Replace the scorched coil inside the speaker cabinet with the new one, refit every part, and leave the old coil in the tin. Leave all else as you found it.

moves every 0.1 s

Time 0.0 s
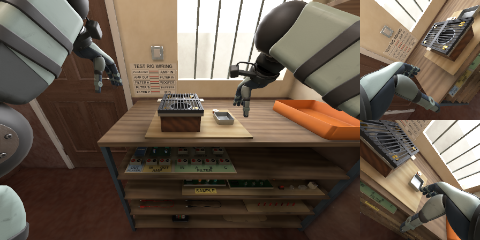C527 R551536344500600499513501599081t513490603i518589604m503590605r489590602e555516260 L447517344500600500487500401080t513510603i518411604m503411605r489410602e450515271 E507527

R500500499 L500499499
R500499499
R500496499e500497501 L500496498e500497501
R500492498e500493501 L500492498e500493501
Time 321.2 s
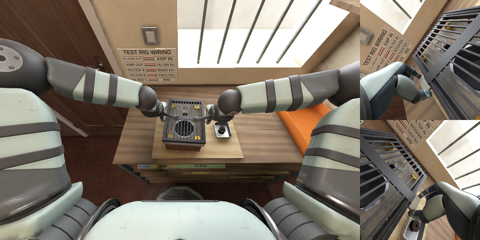C555 R535621336500600500507500600020t512517604i513563605m506538552r492536547e583534293 L481620341499600499493499400021t511483604i512438605m505462553r492464547e432528295 E500555

R498506500 L498503499501500500500
R499505499e501508505 L498503498
R499504498 L499504498
R500504499 L500504499
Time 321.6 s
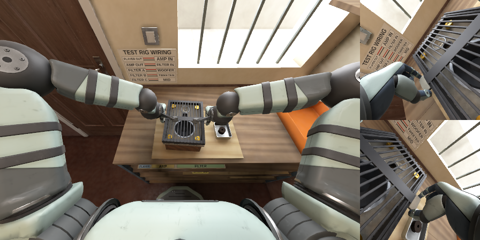C555 R534623336500600500507500600020t512517604i513563605m506538552r492536547e583537294 L481622340499600500493500400021t512483604i512438605m505462553r492464547e432529296 E500555

R500504499 L500504500
R499504499 L499503499
R499504499 L499503499
R499504498 L499504499
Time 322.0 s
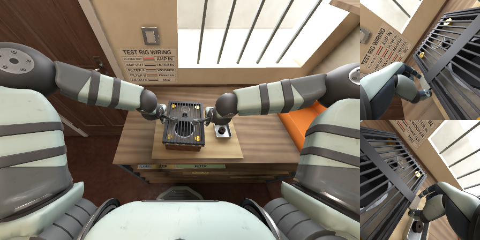C555 R534625336500600500507500600020t512517604i513563605m506538552r492536547e583538295 L481624341499600500493500400021t512483604i512438605m505462553r492464547e432530296 E500555

R499504498 L499505499
R500506498 L500505499
R500508499 L500506499
R500510499 L499508499
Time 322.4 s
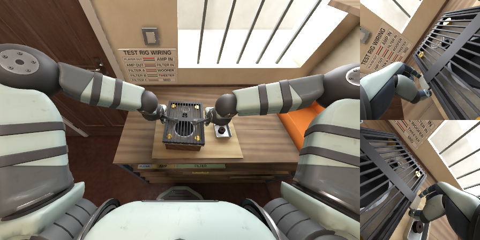C554 R534626337500600501507499600020t511518604i513563605m506538552r492536547e583539297 L481625342499600501493501400020t511483604i512437605m505462553r492464547e433531298 E500555

R500510499 L499509499t508461482
hold
R500509499
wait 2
R500508499
R500506499 L499505499
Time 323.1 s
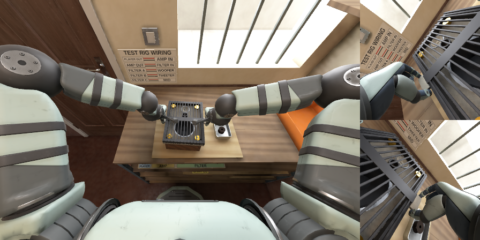C554 R534626338500600501507499600020t511518604i512564605m506538552r492536547e583539297 L481625342499600501493501400020t512482604i512437605m505462553r492464547e433532299 E500555

R500503499 L499503499
R500501499 L499501499
R500499499 L499499499
R499498499 L500498499
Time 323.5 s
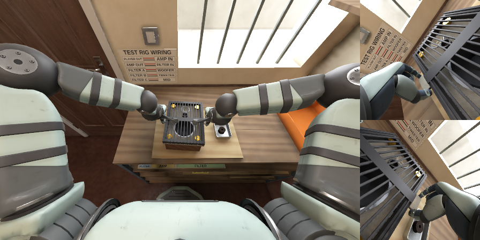C554 R534625337500600500507500600020t512518604i513563605m506538552r492536547e583538296 L480625341499600500493500400020t513483604i512437605m505462553r492464547e433531297 E500555

R499497499 L500497499
hold
R499497498
hold
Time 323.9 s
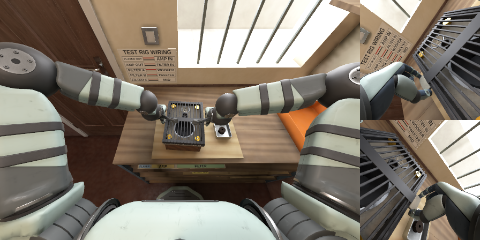C555 R534625336500600500507500600020t512518604i513564605m506538552r492536547e583538295 L480624340499600500493500400020t513483604i512437605m505462553r492464547e433530296 E500555

hold
R500499498
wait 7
Rt505538482i507459480r500501500 Lt505462484i508542480
Rt502520495i503478495 Lt502480495i503522494
Rt501500500i501500500r500499500 Lt501500500i500500501
R500498498t500499500i500501500r500499500 L500499498t501500500i500499500
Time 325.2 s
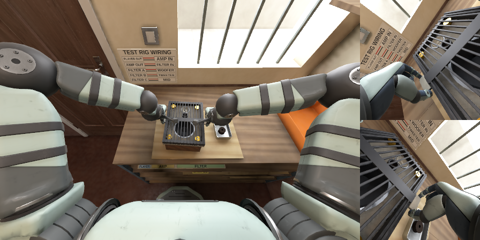C555 R534625336500600500507500600022t512517604i513564605m506538552r492536547e583538295 L481624340499600500493500400023t512485605i512437605m505462553r492464547e433530296 E500555

R499498498 Li500499500
Ri500499500 Lt500499499i500499499
Rt500499500i500500499 Lt500500499
Rt500495500i500504500m500500501r500500501 Lt500504499i500495500m500500501r500500501
Rt500489499i500509500m500499504r500499504 Lt500510500i500491500m500501504r500501504
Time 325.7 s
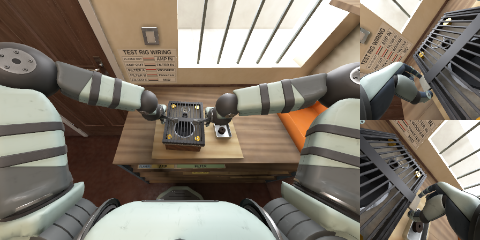C555 R534625336500600500507500600026t512514604i513568605m506538553r492535547e583538295 L481624341499600500493500400026t513487604i512433605m505462553r492464547e433530297 E500555

Rt501489500i500511500m500498506r500498505 Lt500511500i500489500m500502506r500501504
Rt501490500i500511500m500499506r500499505 Lt500510500i500489500m500501506r500501505
Rt501491500i500510500m500500505r500500504 Lt500508500i501490500m500500505r500501504
Ri500505500m500500504r500500503 Lm500500504r500501504
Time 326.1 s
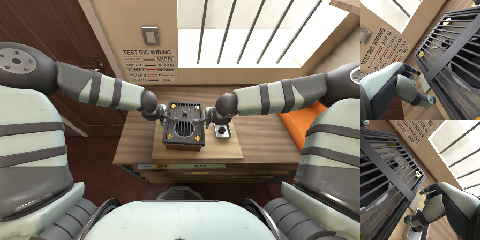C555 R534625336500600500507500600045t513502604i513583605m506536560r492534553e583538295 L481624341499600500493500400045t513499604i512419605m505463560r492466553e433530297 E500555

Rt500496500 Li500498500
Ri500498500r500500501 Li500501500
R500499499i500498500 L500499499i500503500
Ri500498500
R500498499 L500498499
R500497499i500499500 L500497499
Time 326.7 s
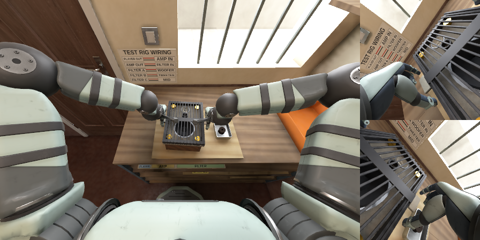C555 R534625336500600500507500600049t513498604i513581605m506536562r492534555e583537295 L481624341499600500493500400047t513502604i513419605m505464562r492466555e433530297 E500555

R500490498 L499490499
R501480498 L498480498
R506472495501497500500 L493472496500503500500
R513469490500493500500 L486470492500507499500
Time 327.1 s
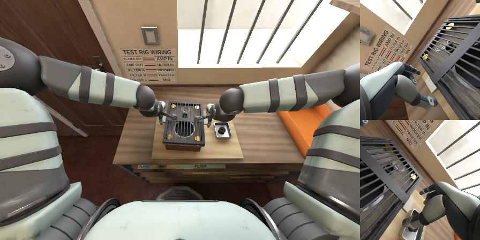C555 R536617335500600501506499600048t513498604i513580605m506536562r492534555e586533290 L479617340499600500492500400048t513502604i513419605m505464562r492466555e430526292 E500555

R521467486500489500500 L478468489500511499500
R528465483500486500500 L471466487499515500500
R527468483500486500500 L472470487499514500500
R523474486500489500500e535513467 L477476489500511500500
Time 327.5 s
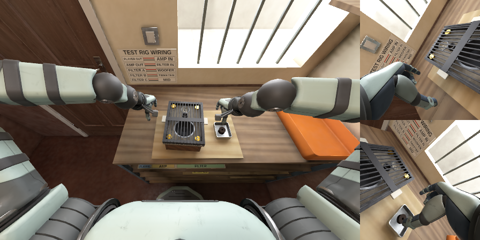C555 R546604330500600501487499599048t513498604i513580605m506536562r492534555e604533274 L469604336500600500473499404048t513502604i513419605m505464562r492466555e411523280 E500555

R514484491500493500500 L485485493500507500500
hold
hold
hold
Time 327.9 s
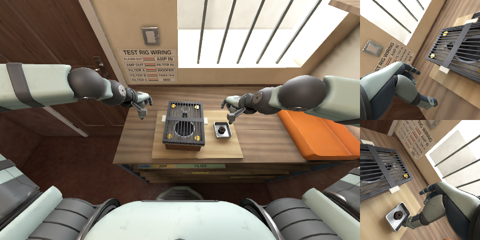C555 R550600328500600501481499598048t513498604i513580605m506536562r492534555e609536269 L465600335499600500467499406048t513502604i513419605m505464562r492466555e405524275 E500555

L500499499500500500500
hold
hold
R499499498
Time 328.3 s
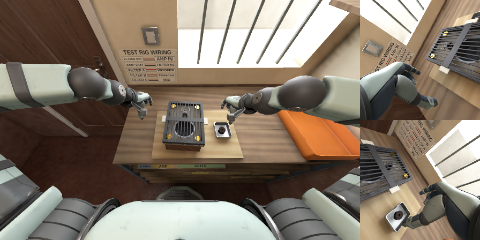C555 R550600328500600501481499598048t513498604i513580605m506536562r492534555e609536269 L465600334499600500467499406048t513502604i513419605m505464562r492466555e405524275 E500555

R499499498
hold
hold
hold
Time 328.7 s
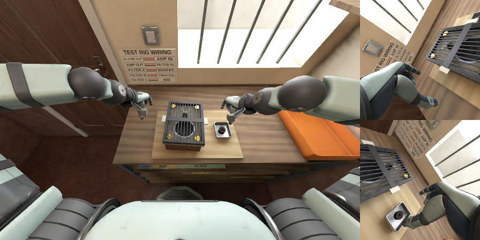C555 R549600327500600500481500598048t513498604i513580605m506536562r492534555e609536269 L465600334499600500467499406048t513502604i513419605m505464562r492466555e405524275 E500555

hold
hold
hold
hold
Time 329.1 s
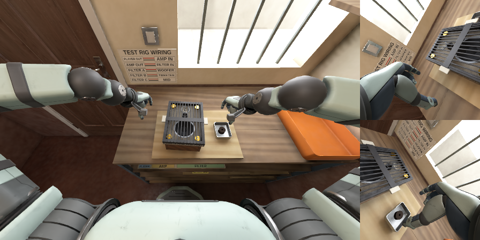C555 R549600327500600500481499598048t513498604i513580605m506536562r492534555e609536269 L465600334499600500467499406048t513502604i513419605m505464562r492466555e405524275 E500555

hold
hold
hold
hold
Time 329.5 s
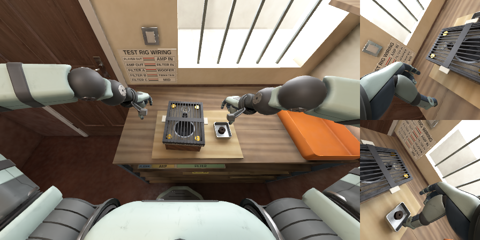C555 R549600327500600500481499598048t513498604i513580605m506536562r492534555e609536269 L465600334499600500467499406048t513502604i513419605m505464562r492466555e405524275 E500555

done
